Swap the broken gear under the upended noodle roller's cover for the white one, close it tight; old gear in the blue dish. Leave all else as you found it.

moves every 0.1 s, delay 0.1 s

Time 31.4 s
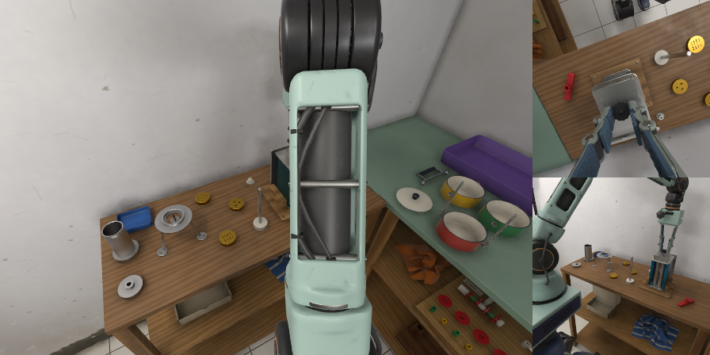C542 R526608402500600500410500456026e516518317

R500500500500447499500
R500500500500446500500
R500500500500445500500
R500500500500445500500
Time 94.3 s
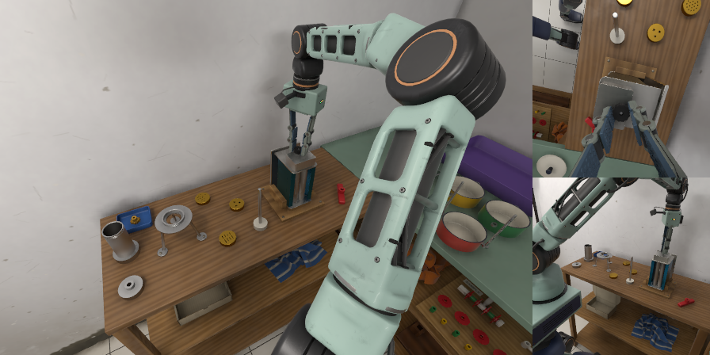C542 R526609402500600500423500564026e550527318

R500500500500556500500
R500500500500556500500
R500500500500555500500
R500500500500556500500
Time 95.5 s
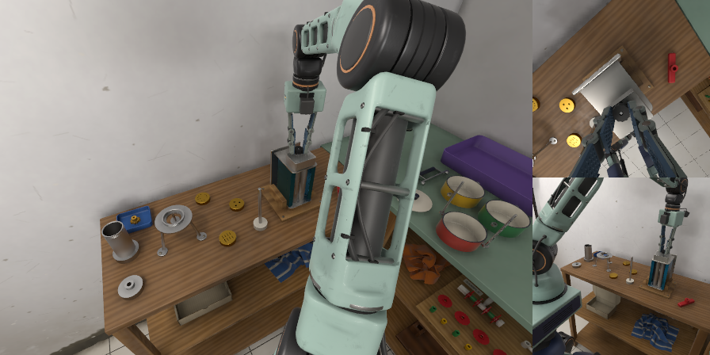C542 R526609402500600499600500496026e533520316

R500500500500556500500
R500500500500557501500
R500500500500556501500
R500500500500555500500
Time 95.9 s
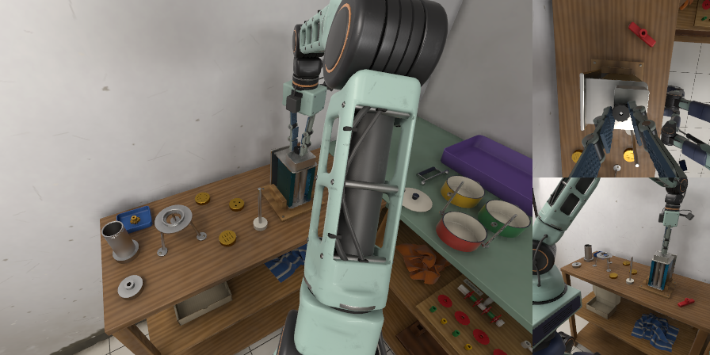C542 R526609402500600500563500423026e529519316

R500500500500555500500
R500500500500557500500
R500500500500557500500e493498500
R500500500500556500500
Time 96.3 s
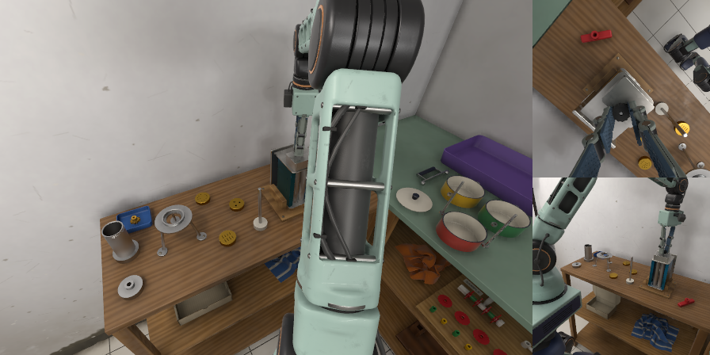C542 R526609402500600500475500403025e523518316

R500500500500555501500
R500500500500556501500
R500500500500553500500
R500500500500533500500
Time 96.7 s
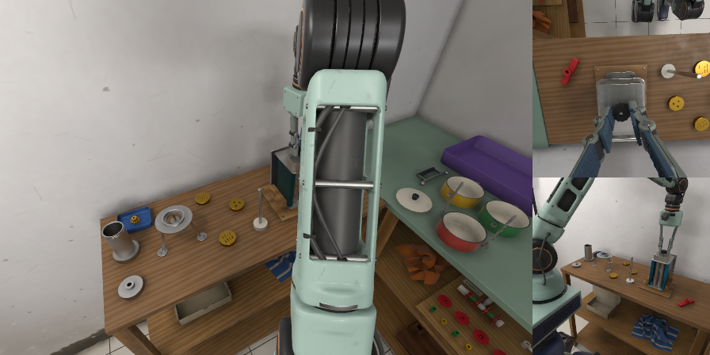C542 R526610402500600500417500444025e520518316

R500500500500512500500
hold
hold
R500500500500496500511
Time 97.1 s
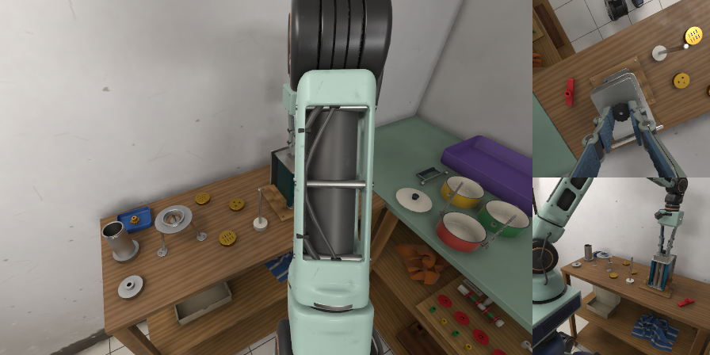C542 R526610402500600500404500471025e518518317

R500500500500489500500
R500500500500471500500
R500500500500454500500
R500500500500446500500e513501499
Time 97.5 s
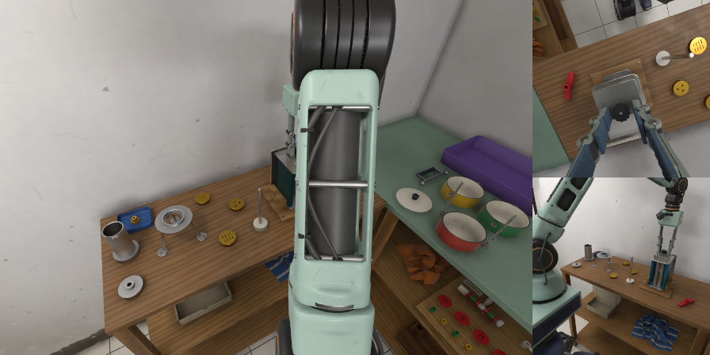C542 R526610402500600500413500451037e519518317

R500500500500444499500
R500500500500444499500
R500500500500444500500
R500500500500444500500
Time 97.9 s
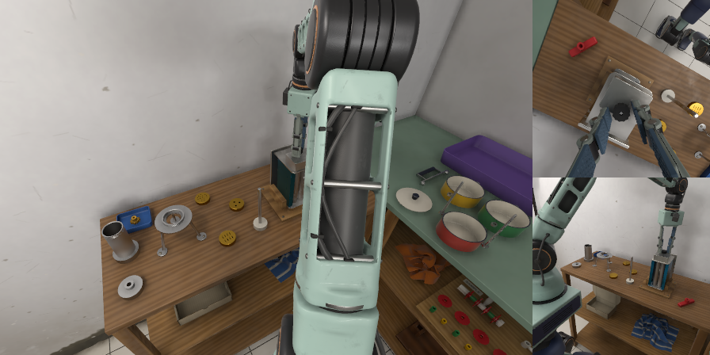C542 R526609402500600500476500403037e524518316

R501500500500445500500
R500500500500444500500e513501500
R500500500500444499500
R500500500500444499500
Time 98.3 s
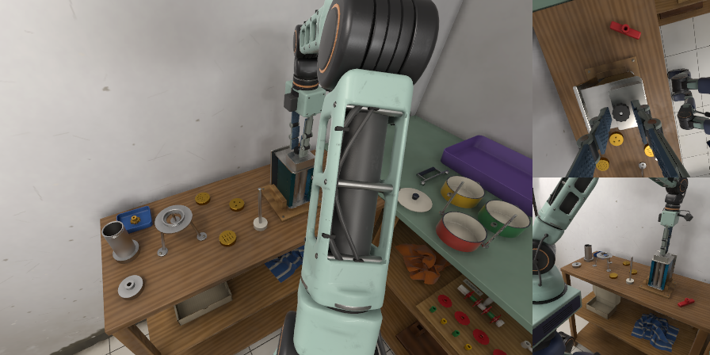C542 R526610402500600500556500417037e528519316

R499500500500444500500
R500500500500444500500e514503500
R501500500500444500500
R501500500500444500500
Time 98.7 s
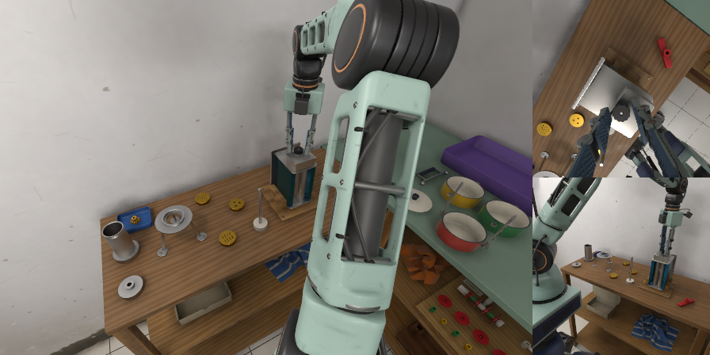C542 R526610402500600500599500486037e533520316

R500500500500444500500
R500500499500445499500
R500501500500444499500e514505501
R500500500500444500500
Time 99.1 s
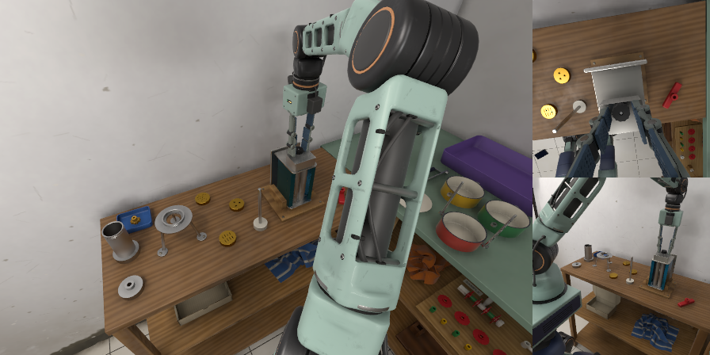C542 R526610402500600500570500571037e540522317

R500500500500444500500
R499500500500444500500
R500500500500444500500
R501500500500444500500e515508502
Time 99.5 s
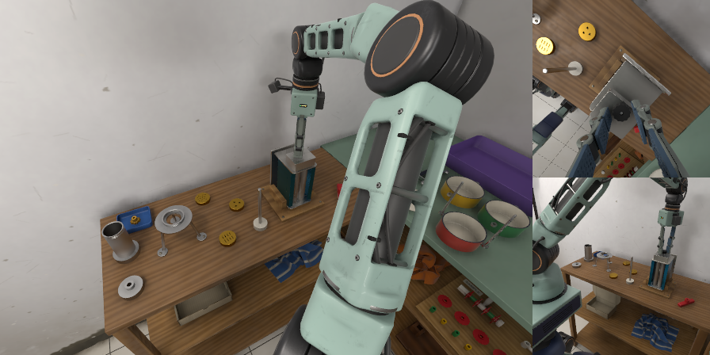C542 R526610402500600500494500600037e545524317

R500500500501444499500
R500500500501444499500
R500500500500448500480
R500501500500471500500
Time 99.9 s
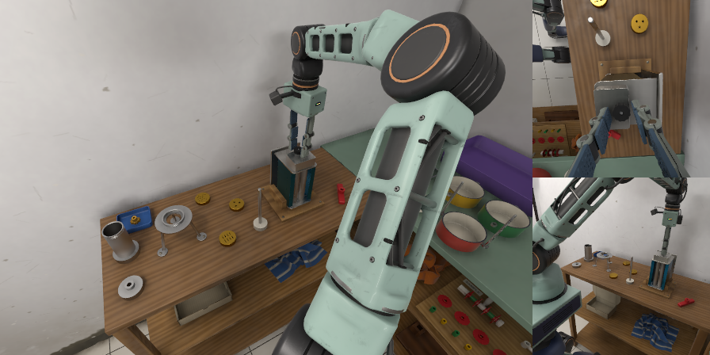C542 R526610402500600500429500571037e550526318

R500501500500499500500e503503501
R500500499500526500500
R500500499499546501500
R500500499499554500500
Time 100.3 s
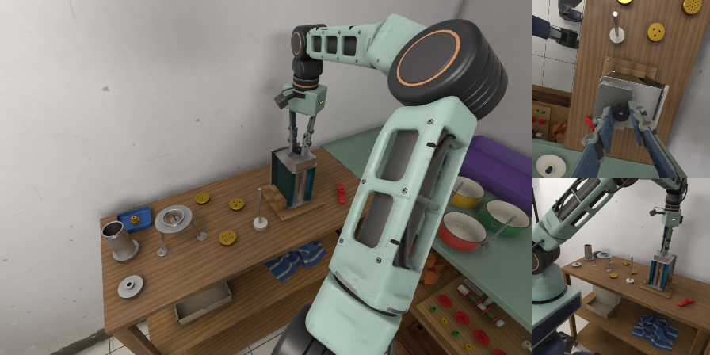C542 R526610402500600500429500570025e549526318

R500500499500556500500
R500500500500556500500
R500500500499556501500e488495499
R500500500500556501500
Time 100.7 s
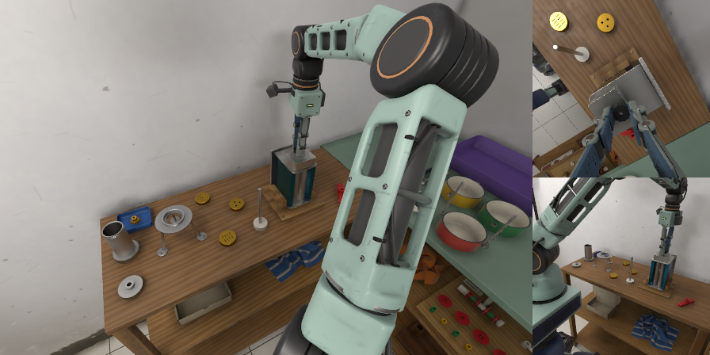C542 R526610402500600500493500600025e544523317

R500500500500554500500
R500499500500556500500
R500499500500556501500e490496499
R500499500500555501500
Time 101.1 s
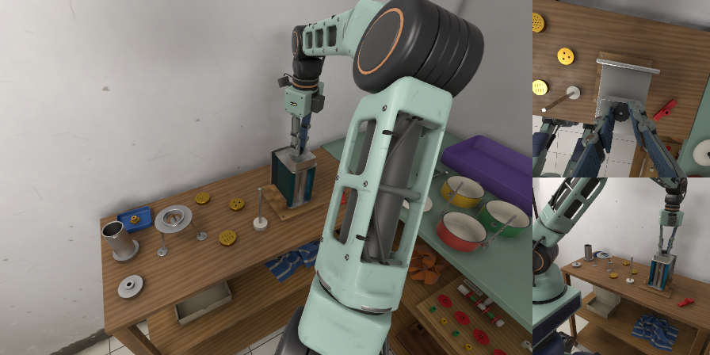C542 R526610402500600500569500572025e538521316

R500499500500555501500
R500499500500555501500
R500499500500554501500
R500499500500556501500
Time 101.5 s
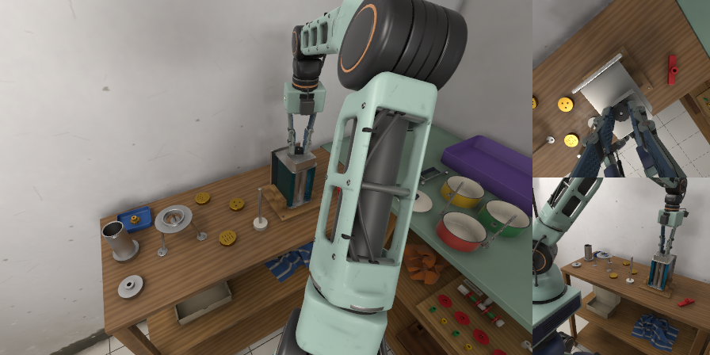C542 R526610402501600500599499489025e532519316

R500499500500556501500e493498500
R500499500500556501500
R500499500501556501500
R500499500501556501500
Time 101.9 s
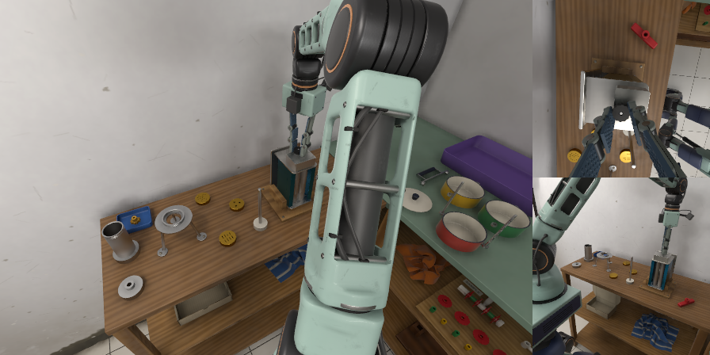C542 R526610402501600499567499426025e529519317

R500499500501555501500
R500499500501555501500
R500499500501554500500
R500499500501549500500e494499498
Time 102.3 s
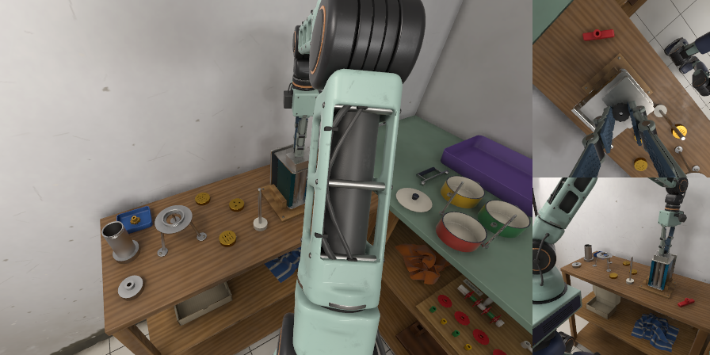C542 R526610402500600499491499400025e524518317

R500499500501543500500
R500499500500534500500
R500499500500525500500
R501499499500514500500
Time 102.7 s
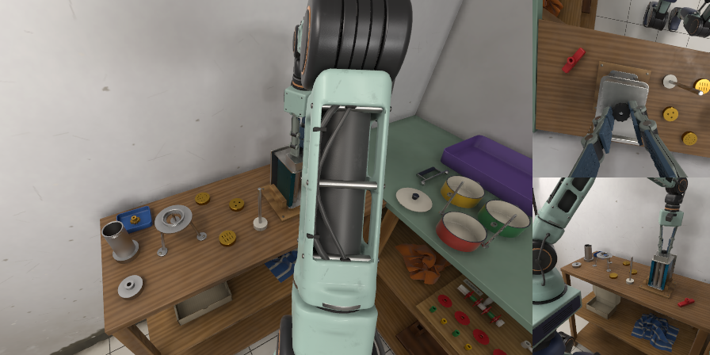C542 R526610402500600500436500424027e522518316

hold
R500500500500502500500
hold
R500500500500501500513
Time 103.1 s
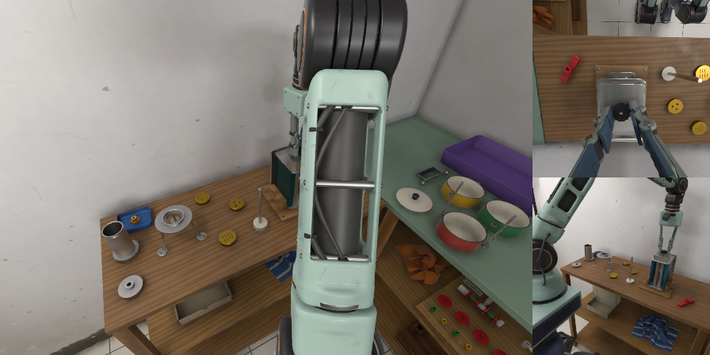C542 R526610402500600500427500432027e521518316

hold
hold
R500500500500501500500
R500498500500501500503
